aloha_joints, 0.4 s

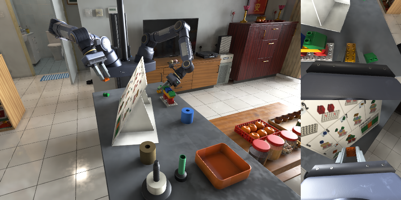R joints 50 49 67 79 127 -55 -21, 623 -287 201, 45 32 -84, 59 -81 1, 31. L joints 15 65 12 72 19 59 61, 544 79 25, -15 -75 -64, -98 19 1, 31. Torso joints 477. Base. Camera 1443 -394 483, -81 35 -47, 40 91 -2
[0.269, 1.128, 0.218, 1.259, 0.325, 1.028, 1.057, 0.28, 0.867, 0.860, 1.170, 1.386, 2.209, -0.952, -0.362, 0.28, 0.477, 0.000, 0.000, 0.000]

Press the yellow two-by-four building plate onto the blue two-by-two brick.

[0.242, 0.945, 0.249, 1.491, 0.451, 0.800, 1.180, 0.00, 0.867, 0.860, 1.170, 1.386, 2.209, -0.952, -0.362, 0.00, 0.477, 0.000, 0.000, 0.000]
